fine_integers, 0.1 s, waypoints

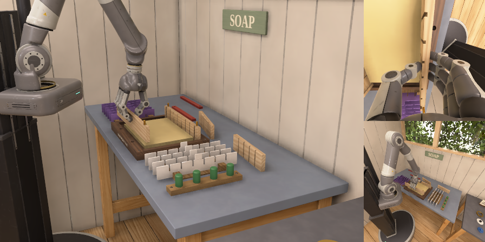R 351 178 117, -11 -4 -99, -77 -64 11, 11, tips 0 -18 176, 30 16 178, 0 16 178, -30 16 178. Base. Camera 886 -1234 575, -21 93 -31, 98 22 -2
35128,17816,11744,27694,-13040,-1245,1087,0,-1774,17589,3034,1638,17797,0,1643,17801,-3034,1645,17818,0,0,0

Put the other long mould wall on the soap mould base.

34755,17067,10533,27404,-13637,-1269,0,0,-370,16946,3034,858,17511,0,861,17513,-3034,851,17535,-85,0,-5
